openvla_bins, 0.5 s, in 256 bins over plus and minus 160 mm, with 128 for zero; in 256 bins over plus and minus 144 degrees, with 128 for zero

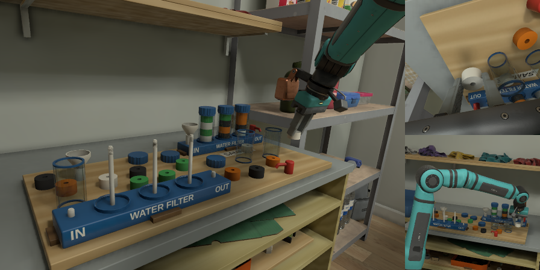R 276 -13 785, -28 82 51, -79 11 -61, 34. Camera 267, 5 -97 -25

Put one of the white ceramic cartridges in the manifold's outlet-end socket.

65 116 61 128 128 128 66
